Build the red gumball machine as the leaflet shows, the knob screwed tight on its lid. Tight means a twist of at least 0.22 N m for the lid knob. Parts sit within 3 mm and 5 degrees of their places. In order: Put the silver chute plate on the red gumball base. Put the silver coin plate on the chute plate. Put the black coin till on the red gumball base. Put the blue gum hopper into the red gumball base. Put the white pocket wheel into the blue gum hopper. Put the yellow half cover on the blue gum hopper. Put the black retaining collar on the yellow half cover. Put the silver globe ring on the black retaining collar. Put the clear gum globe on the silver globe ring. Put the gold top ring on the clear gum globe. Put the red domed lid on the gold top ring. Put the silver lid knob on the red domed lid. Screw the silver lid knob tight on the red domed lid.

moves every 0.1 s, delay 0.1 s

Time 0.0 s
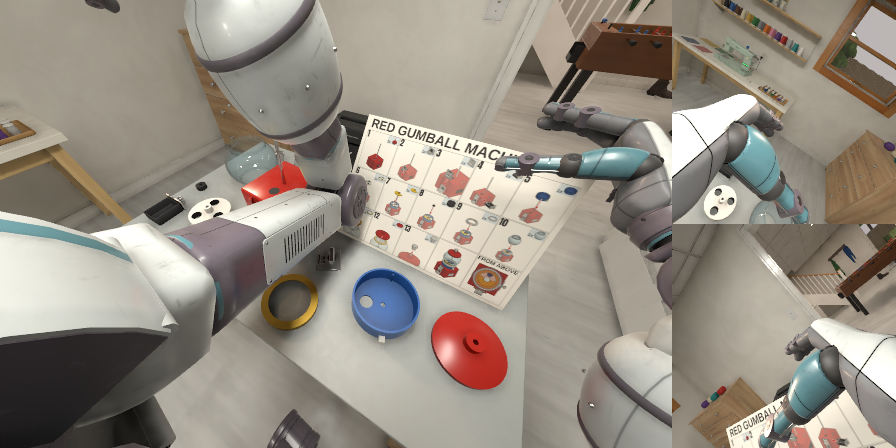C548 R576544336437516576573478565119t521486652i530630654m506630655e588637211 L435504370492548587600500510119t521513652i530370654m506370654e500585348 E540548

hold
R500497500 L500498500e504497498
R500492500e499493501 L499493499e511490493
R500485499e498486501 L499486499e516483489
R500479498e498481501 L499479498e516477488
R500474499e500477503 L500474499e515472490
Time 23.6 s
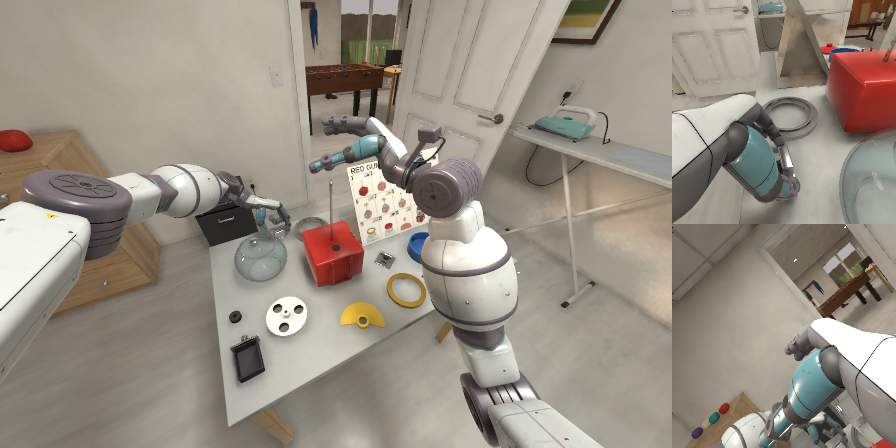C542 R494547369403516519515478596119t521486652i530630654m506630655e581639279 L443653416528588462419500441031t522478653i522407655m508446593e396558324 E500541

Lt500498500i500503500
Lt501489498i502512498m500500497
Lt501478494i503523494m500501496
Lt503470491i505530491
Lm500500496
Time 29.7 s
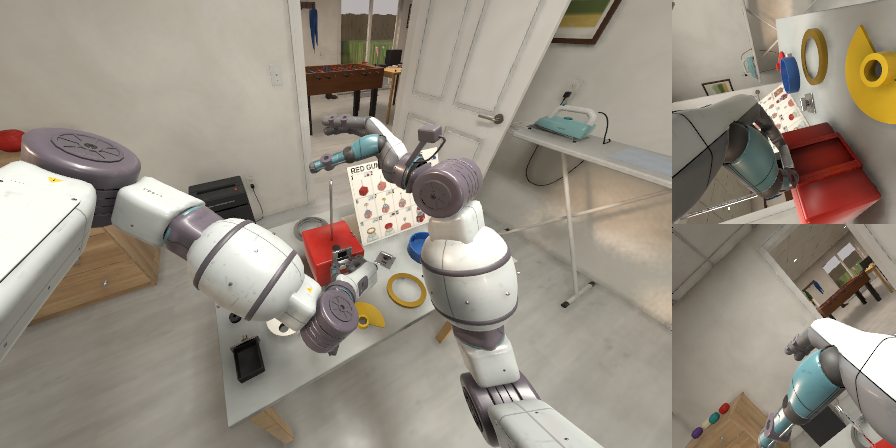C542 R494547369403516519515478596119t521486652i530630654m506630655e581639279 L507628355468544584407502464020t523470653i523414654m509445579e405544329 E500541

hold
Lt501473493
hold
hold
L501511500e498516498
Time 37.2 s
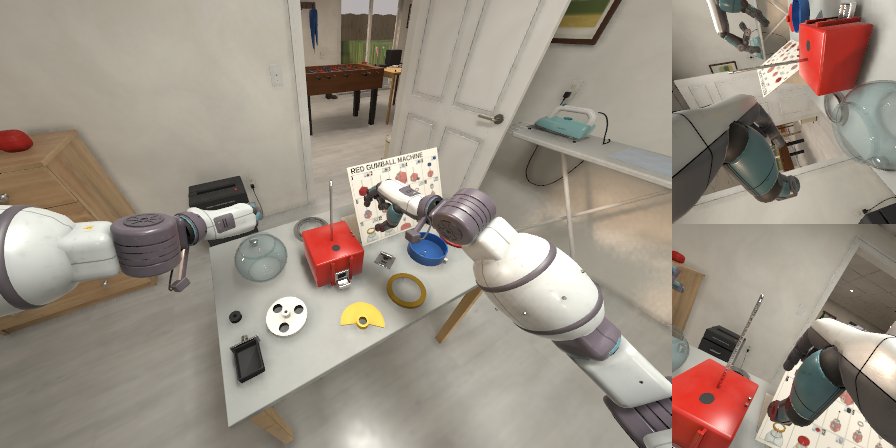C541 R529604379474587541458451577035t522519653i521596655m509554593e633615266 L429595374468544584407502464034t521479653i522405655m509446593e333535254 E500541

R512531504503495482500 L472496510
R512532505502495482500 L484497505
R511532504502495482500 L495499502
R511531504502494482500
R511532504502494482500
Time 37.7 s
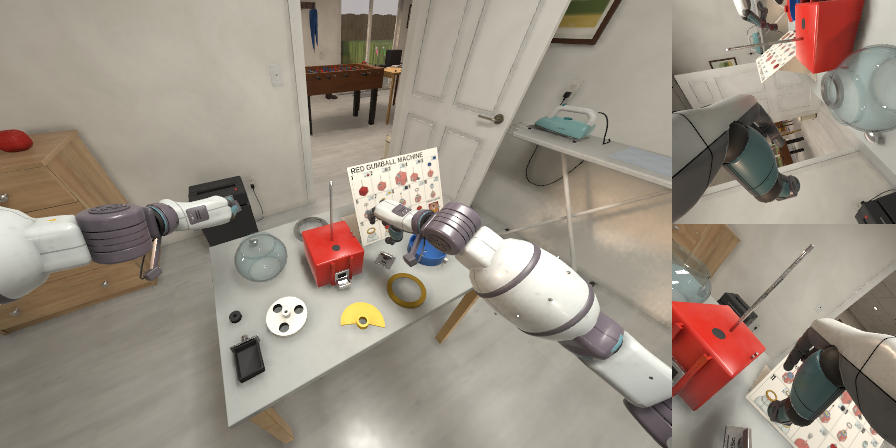C542 R537624381503589545435468568035t522520653i521596655m509554593e636610267 L419594377468544584407502464034t521479653i522405655m509446593e331536249 E500541

R510532505502493482500
R509533505501493482500
R508532505501493483500
R507532505500493484500
R505525505500495487500
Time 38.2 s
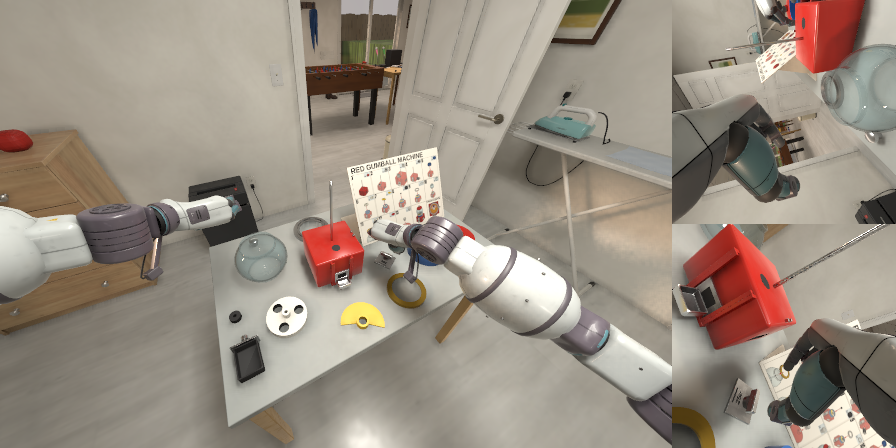C542 R542639384523584549420488559035t522520653i521596655m509554593e636609269 L419594377468544584407502464034t521479653i522405655m509446593e331536249 E500541

R503518504500496491500
R501510501500498495500
hold
hold
hold
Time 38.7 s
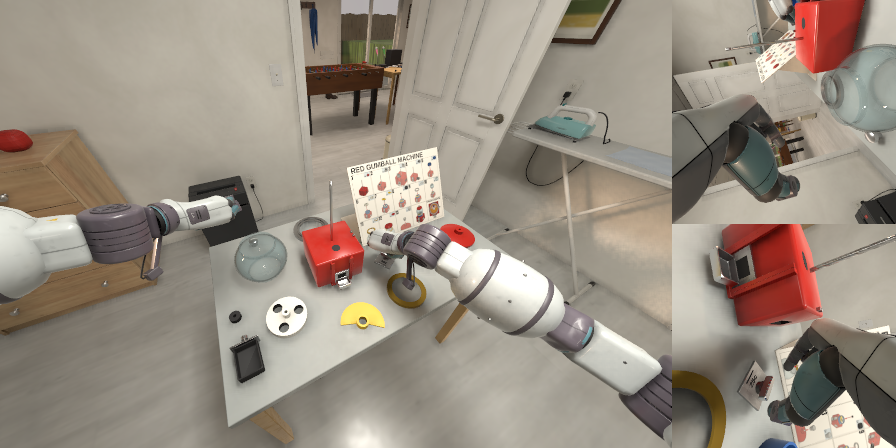C541 R544646385531581550417497555035t522520653i521596655m509554593e635609271 L419594377468544584407502464034t521479653i522405655m509446593e331536249 E500541

hold
R501508500
R503516501
R503518502
R502513502e500501498
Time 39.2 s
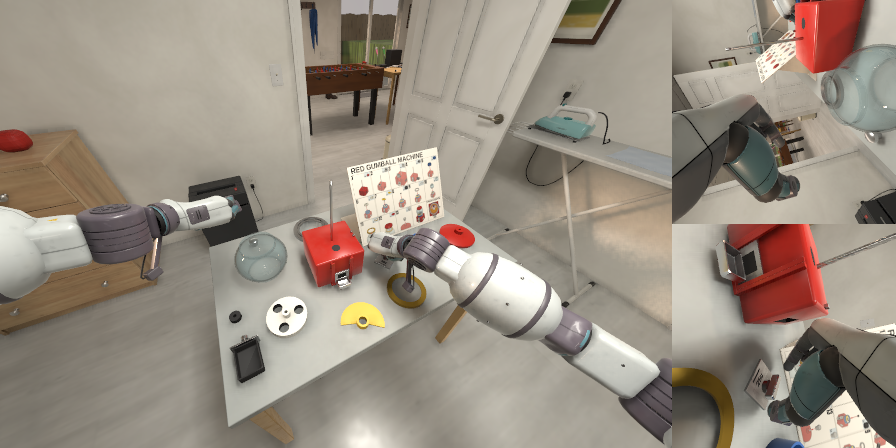C541 R545651385531581550417497555035t522520653i521596655m509554593e634610269 L419594377468544584407502464034t521479653i522405655m509446593e331536249 E500541

R501507501
hold
hold
R500500500t500502500i500498500
Rt500505500i501495500
Rt500508500i501491500
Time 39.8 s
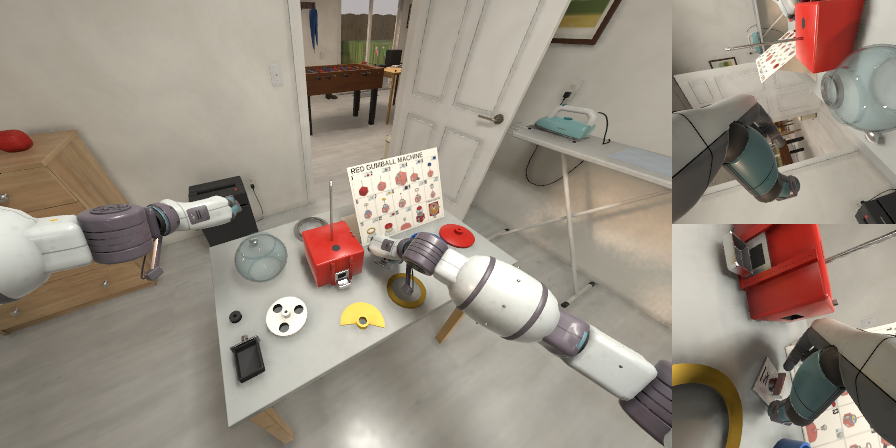C542 R545653386531581550417497555031t522522653i522593655m509554593e635610269 L419594377468544584407502464034t521479653i522405655m509446593e331536249 E500541

Rt500510500i501489500
Rt500503499i500497499m500500499
Rt500512497i501488497m500500497
Rt501523494i503478494m500499496
Rt503531491i505471491m500499496
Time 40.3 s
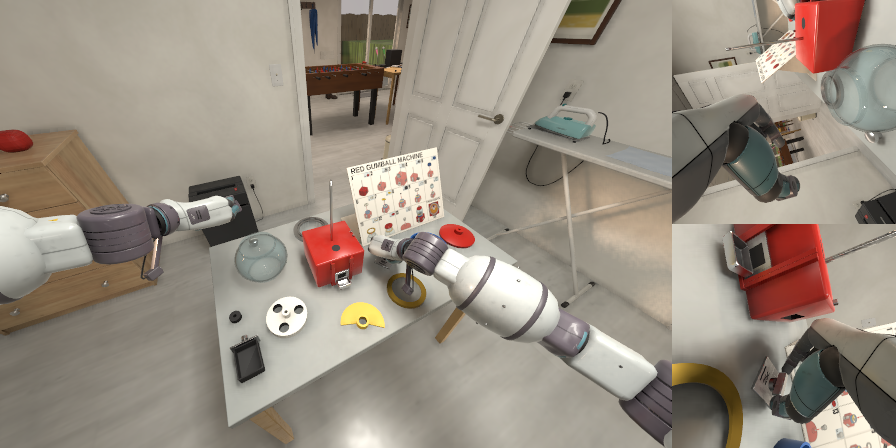C542 R545653386531581550417497555021t522529653i523586654m509554591e635610269 L419594377468544584407502464034t521479653i522405655m509446593e331536249 E500541

Rm500500496
Rt503530491i505471491m500500496
Rm500500496
Rm500500496
Rm500500496
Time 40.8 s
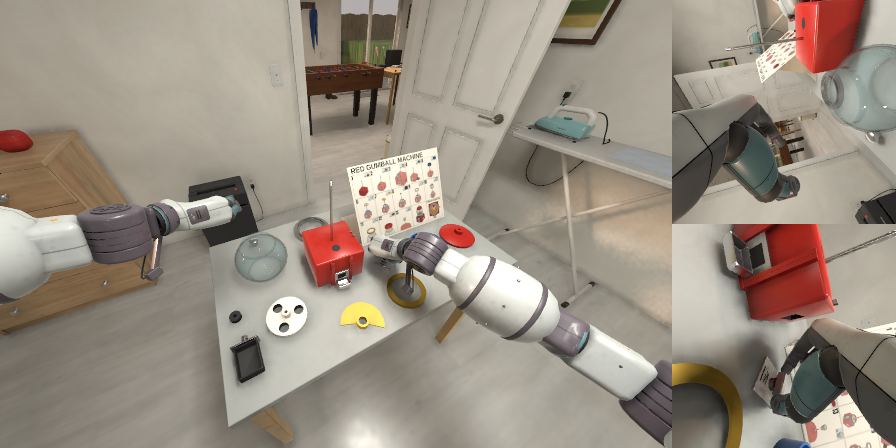C542 R545653386531581550417497555019t522530653i524585654m509554585e635610269 L419594377468544584407502464034t521479653i522405655m509446593e331536249 E500541

R500498500
R500490500500501501500m500500496
R500481500500502503500
R501478497501506507500
R502479493501510512500m500502498
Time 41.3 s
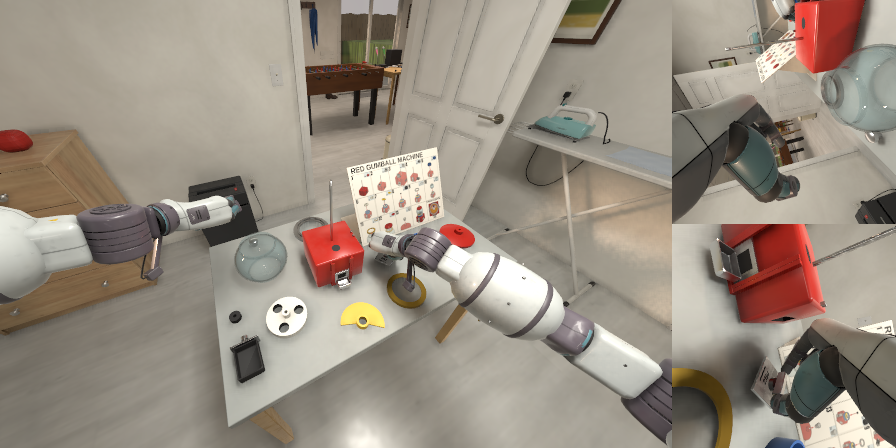C542 R545647385528582549419493559020t522530653i524585654m509554580e636610268 L419594377468544584407502464034t521479653i522405655m509446593e331536249 E500541

R502482489501512514500
R502484487501513514500
R501486485502513514500
R500487484502513514500
R500488483501513514500
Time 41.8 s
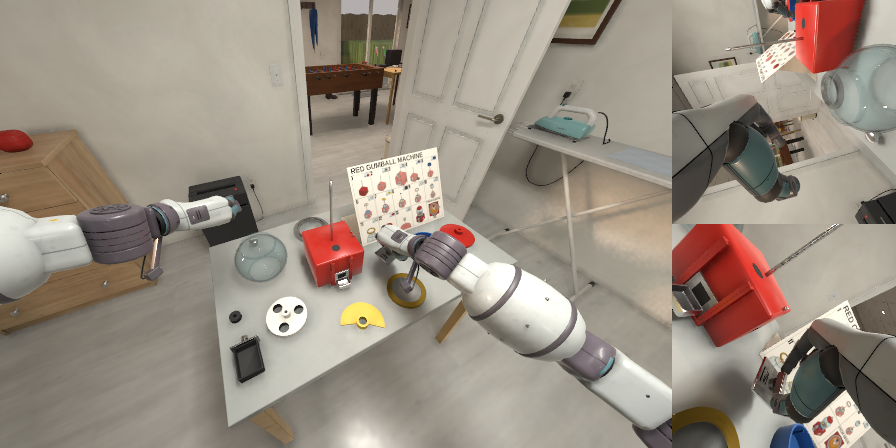C542 R545638378517587546440472575020t522530653i524585654m509556578e636616258 L419594377468544584407502464034t521479653i522405655m509446593e331536249 E500541

R499488483501513514500
R498489483502513514500e493518479
R497489484502513514500e490519479
R496489484502513514500e485522479
R496489483501513513500t504530492e481523479
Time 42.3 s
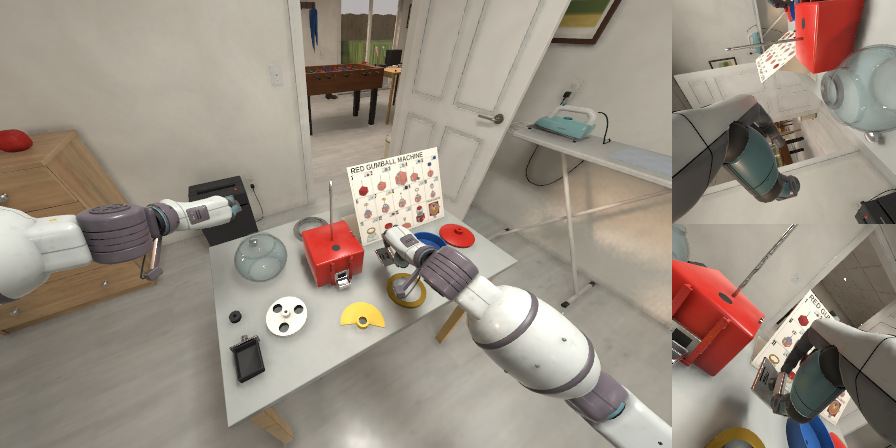C542 R543632369503589546470457585020t521530653i524585654m509556578e631626246 L419594377468544584407502464034t521479653i522405655m509446593e331536249 E500541

R495490483501512513500e478525479
R494489484502512514500e474525480
R492490484501513514500e471527481
R491490484501513514500e468526482
R490490485502513514500e465526483
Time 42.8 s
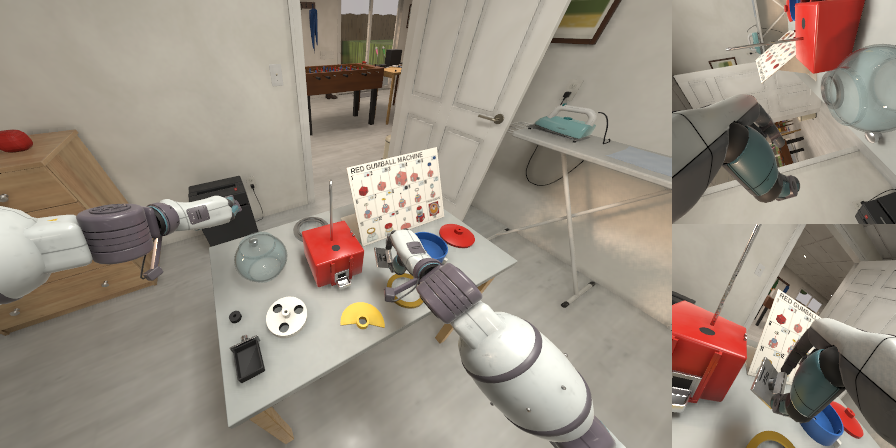C542 R540626360491587548503452588021t522530653i524585654m509556578e617640235 L419594377468544584407502464034t521479653i522405655m509446593e331536249 E500541

R489490486502513513500t504529491i503472491e461525484
R488490487501513513500
R487491487501513514500
R486492488501513514500
R485491489501513514500
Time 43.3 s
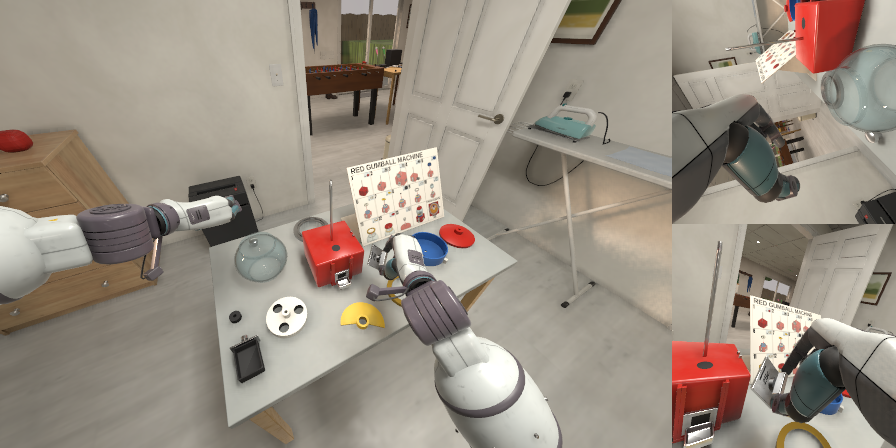C542 R533621353480582554536455582021t522530653i523585654m509556578e594652226 L419594377468544584407502464034t521479653i522405655m509446593e331536249 E500541

R484491490502513514500
R483492491502513514500e452513491
R481492493501512514500e467507501
R481493495501512514500e482503511
R481494496501513514500e489501516
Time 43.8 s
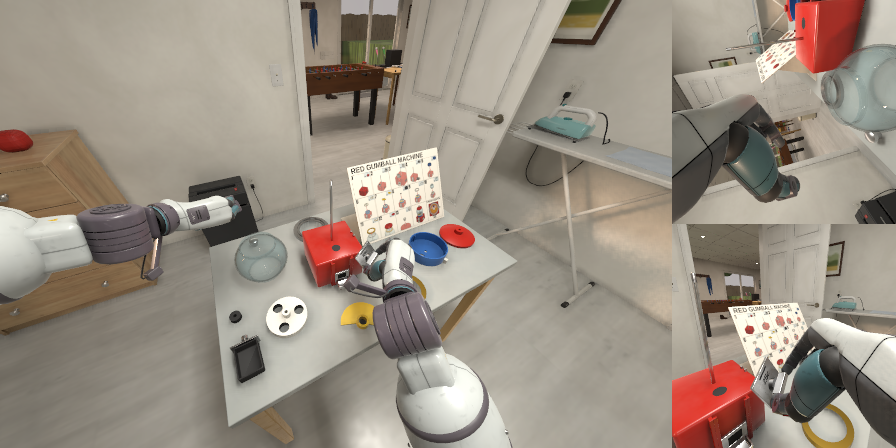C541 R524616349473574562565467568021t522530653i523585654m509556578e574658225 L419594377468544584407502464034t521479653i522405655m509446593e331536249 E500541

R481496497501513514500e490500520
R480496499501512514500e490499522
R479498501501512514500e490499524
R480501504501512514500e484499521
R481504505501512514500e471502509
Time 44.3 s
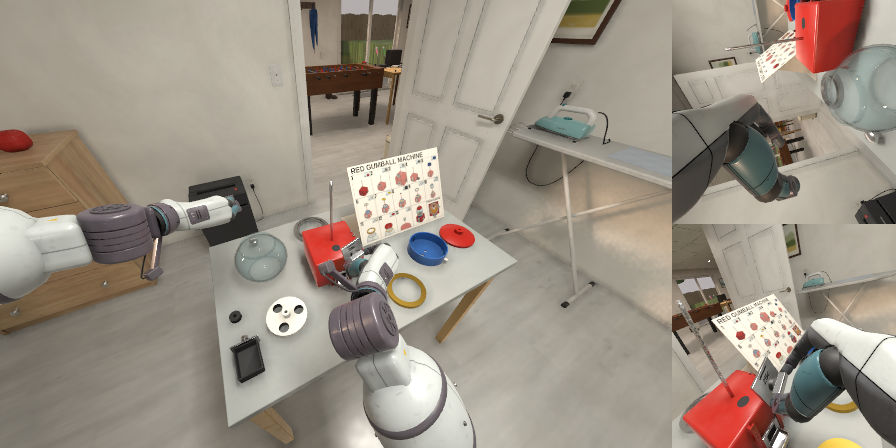C542 R513614349470564571586486549021t522530653i523585654m509556578e568658235 L419594377468544584407502463034t521479653i522405655m509446593e331536249 E500541

R484508506500512514500e464503498
R488512507500511512500e468502494
R492516508501507508500e492500500
R495518508e513499508
R499512506500501501500e515498508
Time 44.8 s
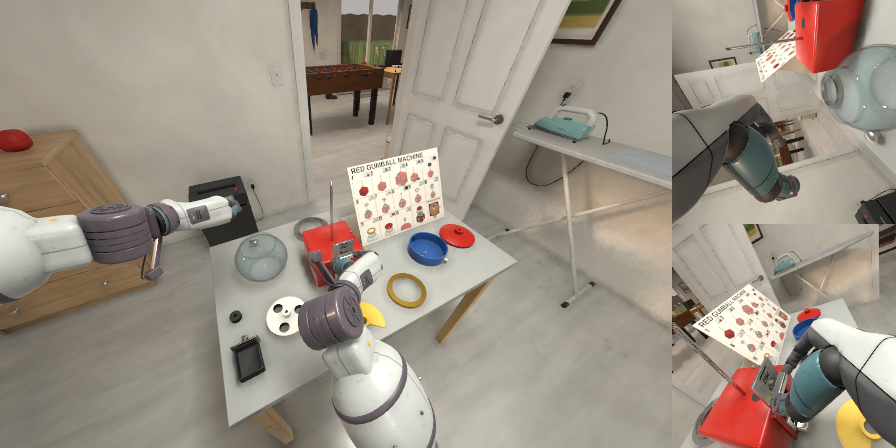C541 R507621354471558576594501535020t522530653i523585654m509556578e560659235 L419594377468544584407502464034t521479653i522405655m509446593e332536249 E500541

hold
R500500500
hold
hold
hold
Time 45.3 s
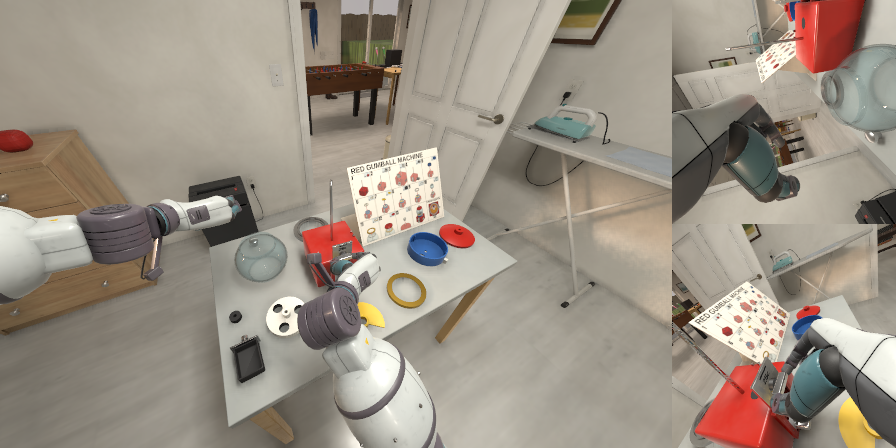C541 R507622354471558576594501534020t522530653i523585654m509556578e561658236 L419594377468544584407502464034t521479653i522405655m509446593e331536249 E500541

R501505501502499500500e512500499
R501509502505499500500e522499499
R501509502e522498502
R500505501e515497505
R499503500e508498504
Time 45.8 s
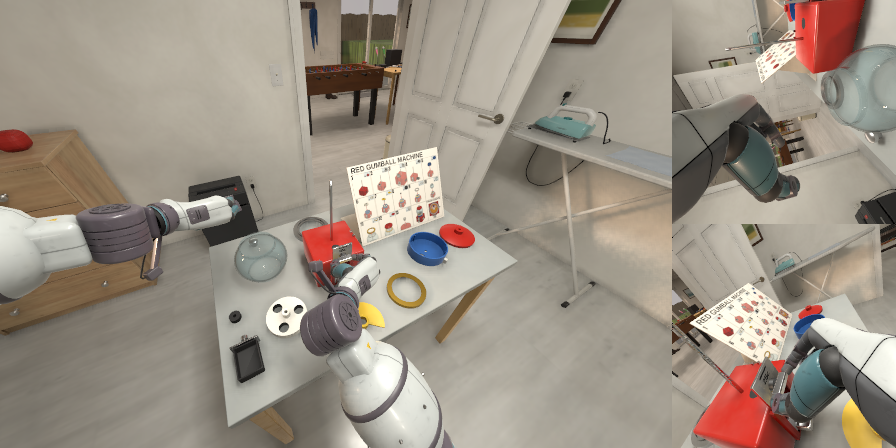C542 R507625355471555578594500535020t522530653i523585654m509556578e569657237 L419594377468544584407502464034t521479653i522405655m509446593e331536249 E500541

R498503500
R499504500
R500504500
R501503500
hold
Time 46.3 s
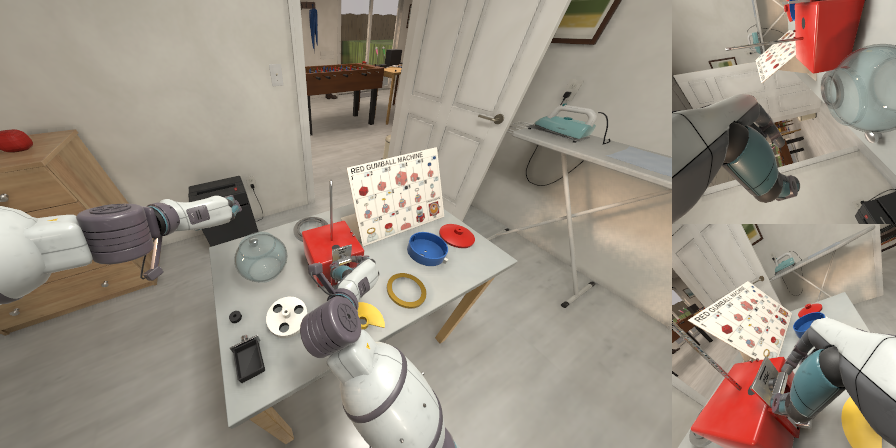C542 R507627355471555578594500535020t522530653i523585654m509556578e570657237 L419594377468544584407502464034t521479653i522405655m509446593e331536249 E500541

hold
hold
R500512500
R500524500e508501489
R500526500e509500489
R500521500e507500491
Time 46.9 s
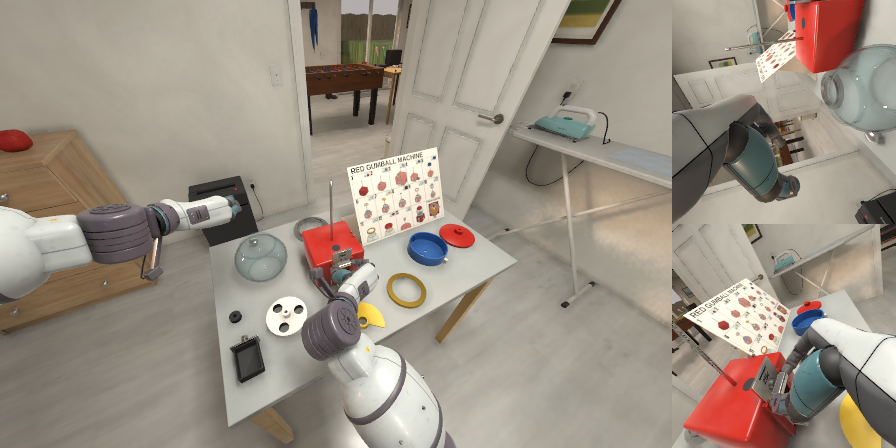C541 R507634355471555578594500535020t522530653i523585654m509556578e572658233 L419594377468544584407502464034t521479653i522405655m509446593e331536249 E500541

R500515500t502530491i505471491e504500494
R500510500
R500505500
hold
hold
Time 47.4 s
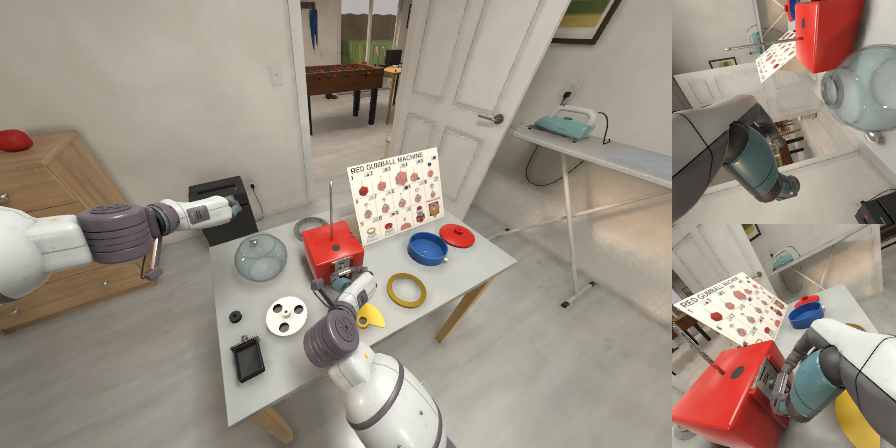C541 R507640355471555578594500535020t522530653i523586654m509556578e573658231 L419594377468544584407502464034t521479653i522405655m509446593e331536249 E500541

Rt502522494i503478494
Rt501507499i501492499
Rt500499500i500501500
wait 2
Rt500499500i500500499
Rt500497500i500502500
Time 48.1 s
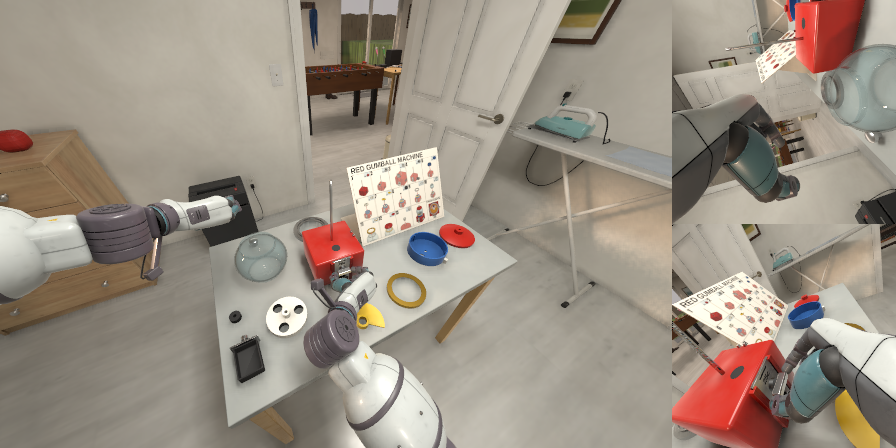C542 R507640355471555578594500535024t522527653i523588654m509556578e573658231 L419594377468544584407502464034t521479653i522405655m509446593e331536249 E500541

Rt499494500i499505500m500499504
Ri499506501m500498508
Rt500497500i499504500m500499510
R500499499t500499500m500499509
R502494494t500498500i500501500m500500507
R505488488
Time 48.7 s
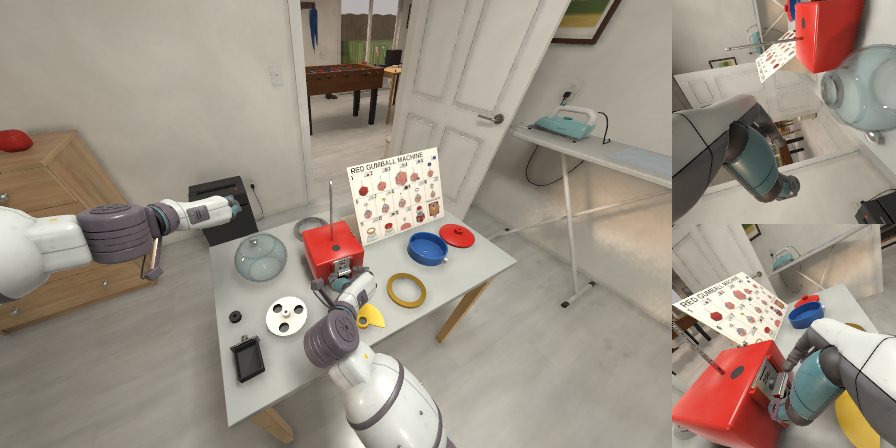C542 R507639354471555578594500535031t521522653i522594654m509554590e573658231 L419594377468544584407502464034t521479653i522405655m509446593e331536249 E500541

R506484485i500501500
R506484486e504500496
R503490491e504499499
R501497497
hold
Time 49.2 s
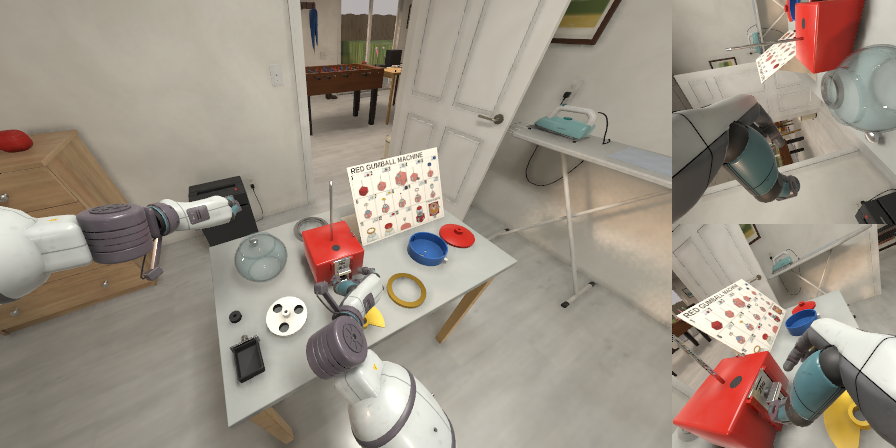C541 R510633348470555578594500535033t521521653i522595654m509554592e575658229 L419594377468544584407502464034t521479653i522405655m509446593e331536249 E500541

hold
R497498499497497499500t500498500i500502500
R494496497494493497500t500495500i500506500
R492494494491490495500t500492500i500509500
R491494492490488494500t500492500i500508500
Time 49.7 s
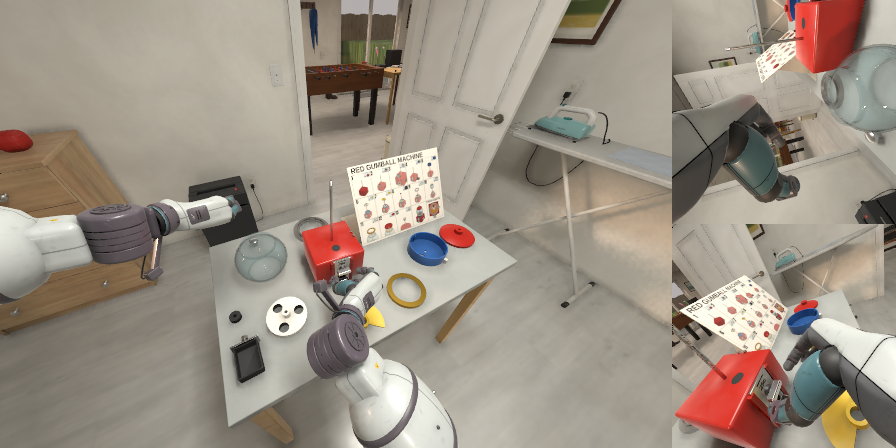C541 R508632347467560573591499541038t521518653i522598654m509554592e575657232 L419594377468544584407502464034t521479653i522405655m509446593e331536249 E500541

R491494490489486493500t500494500i500505500e508496518
R491495490489485493500e509495520
R491496489489485493500e507495519
R491497489489485494500e506495519
R491498489490485494500
